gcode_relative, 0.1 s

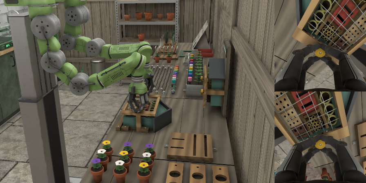R 495 -118 128, 0 0 -100, 93 -36 0, 0, tips 19 -7 146, 18 6 146, -18 7 146, -18 -8 146. L 491 121 129, 0 -1 -100, -79 -61 0, 0, tips 19 6 145, 18 -8 145, -18 -7 145, -18 6 146. Base. Camera 788 -1544 771, -19 92 -35, 98 19 -3

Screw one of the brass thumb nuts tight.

T1 G91 G1 X0.1 Y-0.1 Z-0.5 A0.0 B0.0 C-6.0 S0.0
